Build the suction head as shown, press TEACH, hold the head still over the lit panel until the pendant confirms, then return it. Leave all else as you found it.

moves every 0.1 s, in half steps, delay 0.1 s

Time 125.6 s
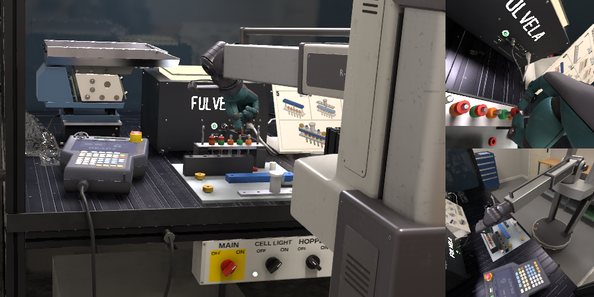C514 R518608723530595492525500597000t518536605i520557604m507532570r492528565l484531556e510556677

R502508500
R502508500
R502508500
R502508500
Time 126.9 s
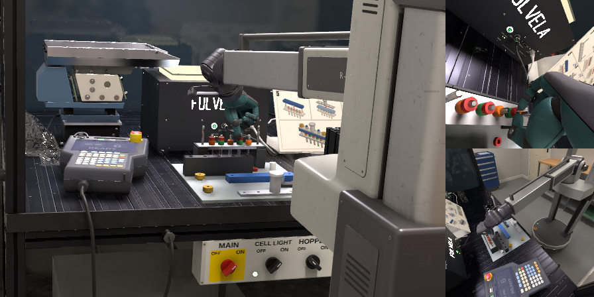C514 R518612723530595492525500597000t518536605i520557604m507532570r492528565l484531556e510559677

Rt500499500r500500499l499500500
Rt500499500i500502501r500500499l500500501
Rt500496500i499505501m500501507r500501504l500499505
Rt499493500i498508501m500501511r500501506l500500508
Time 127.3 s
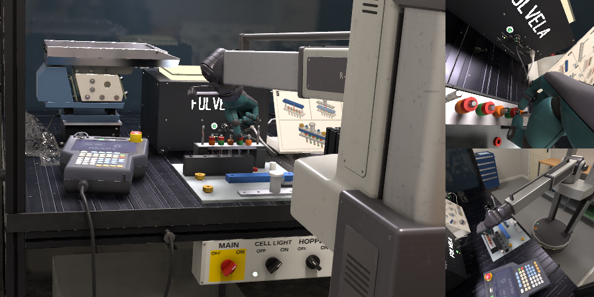C514 R518612723530595492525500597000t518534605i520559605m507532570r492528565l483531556e510559677

Rt499493499i498508500m499503512
Rt499497500m499503509r499503506l499502509
Rt500499500i499502500m500502506r499502506
Rm500501503l500501505
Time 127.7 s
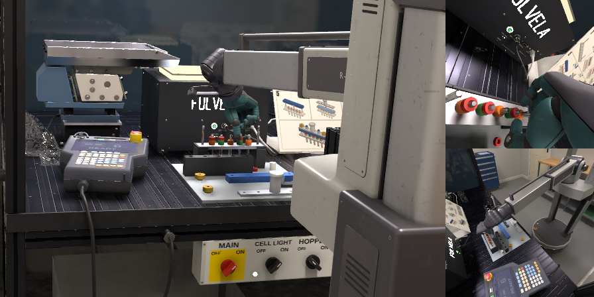C514 R518612723530595492525500597008t517528604i518567605m506535583r491530574l482531565e511559677

Rm500501503l500501504
Rr500500501
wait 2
R502484502
R502468502
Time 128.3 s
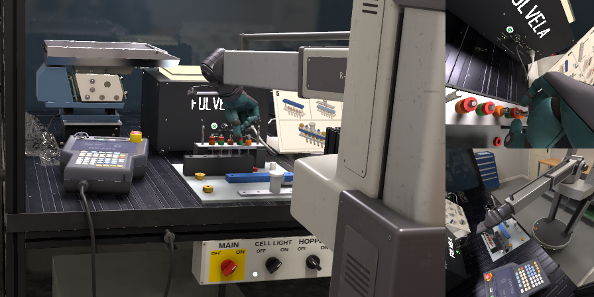C514 R518612723530595492525500597009t518527605i518568605m506536587r491531578l482532570e510559677

R502456500
R502452500
R500460500
R500472500
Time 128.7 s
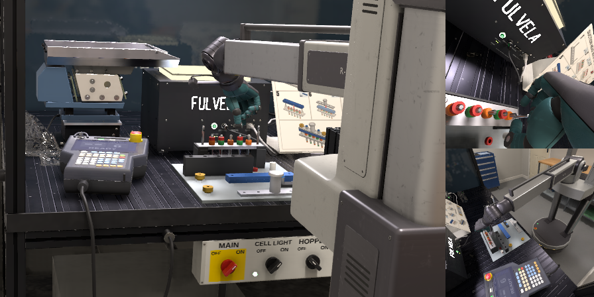C514 R518604723530595492525500597009t518527605i518568605m506536587r491531578l482532570e511552677

R502486500
hold
hold
hold
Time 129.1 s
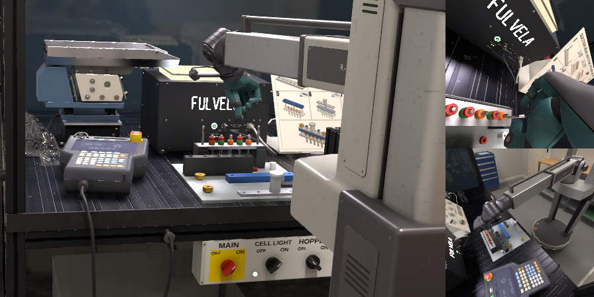C514 R518600723530595492525500597009t518527605i518568605m506536587r491531578l482532570e511549677

Ri499501502
Rt500495506i498509509
Rt502482515i498522514
Rt500471516i498529511
Rt498470511i500524505
Rt499480503
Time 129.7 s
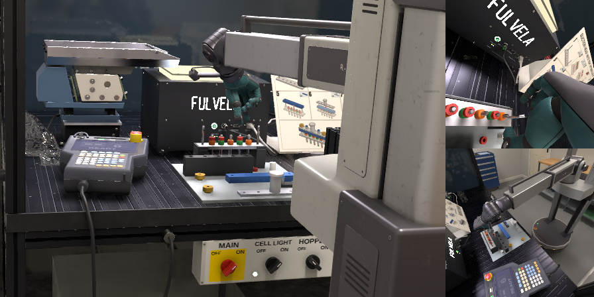C514 R518600723530595492525500597036t519511618i515589620m506536587r491531578l482532570e511549677

Rt500489500i501506498
Ri500503499
Rt498498500
R502496498498496502500
